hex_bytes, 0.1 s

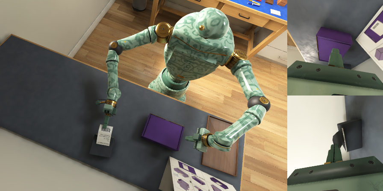R -134 863 158, -17 11 -98, 4 99 10, 0. L 342 832 91, -40 91 15, -35 0 -94, 0. Base. Camera 1780, 10 92 38, 99 -10 0

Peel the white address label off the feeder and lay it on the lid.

6E97E378B7F78137FBFF8800800800800800800FF3800800800
